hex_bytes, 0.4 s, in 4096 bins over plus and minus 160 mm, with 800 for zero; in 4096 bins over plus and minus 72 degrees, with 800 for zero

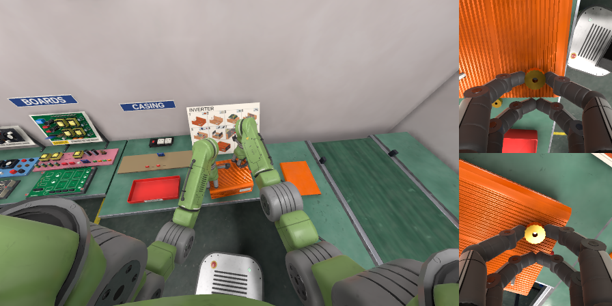R 68 678 464, 0 100 1, 82 0 57, 19, tips 19 -18 146, 18 17 147, -18 6 142, -18 -6 142. L -85 679 350, 0 100 0, 17 0 -99, 20, tips 19 17 147, 18 -19 147, -18 -5 143, -18 7 144. Base. Head 7 52. Camera 1602, 0 79 62, 100 0 0

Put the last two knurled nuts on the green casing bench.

7FC7FE788800800800F70800800800800800800800800800800800800807800786800800800F6380282B8198007C48108007CF81980083481A800800800800800
